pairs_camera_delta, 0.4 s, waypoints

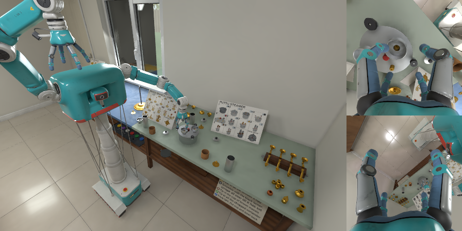R -428 -217 668, 0 83 55, 62 -43 65, 126, tips 0 -73 123, 72 0 123, 0 72 123, -72 0 123. L 72 74 1323, 0 84 55, -70 39 -60, 84, tips 0 49 123, 49 0 124, 0 -48 123, -48 0 123. Base. Camera 970, 0 -84 -55

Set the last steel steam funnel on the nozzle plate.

R: position x=-3 y=-2 z=+1 rotation rx=-0.2 ry=+0.1 rz=-0.2 thumb thumb_x=+0 thumb_y=+0 thumb_z=+0 index index_x=+0 index_y=+0 index_z=+0 middle middle_x=+0 middle_y=+0 middle_z=+0 ring ring_x=+0 ring_y=+0 ring_z=+0 | L: position x=-1 y=-2 z=+0 rotation rx=-0.1 ry=+0.1 rz=-0.1 grip=+1 index index_x=+0 index_y=+0 index_z=+0 middle middle_x=+0 middle_y=+0 middle_z=+0 | base forward=-89 left=-1 turn_left=+0.3
